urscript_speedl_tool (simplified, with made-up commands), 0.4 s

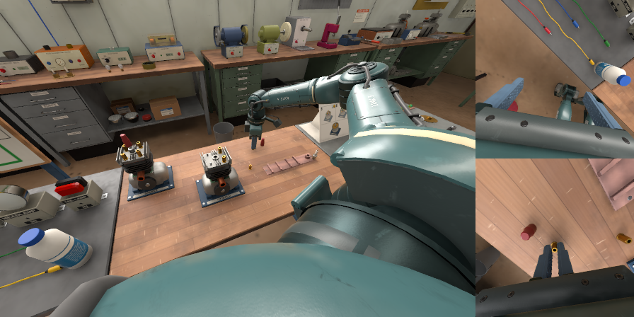R 72 470 558, -1 100 1, -9 1 -100, 11. L -532 237 -57, 1 100 0, 61 0 79, 110. Base. Head -40 45. Camera 496, 0 71 71, 100 0 0

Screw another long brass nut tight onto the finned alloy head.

right: speedl(in_tool([0.000, 0.000, -0.024, 0.00, 0.00, -0.10]), a=5)
right: rq_move(238)
left: speedl(in_tool([0.000, 0.000, 0.000, 0.00, 0.00, 0.00]), a=5)
left: rq_move(0)
set_base([0.000, 0.000, 0.000])
set_head([0.00, 0.00])
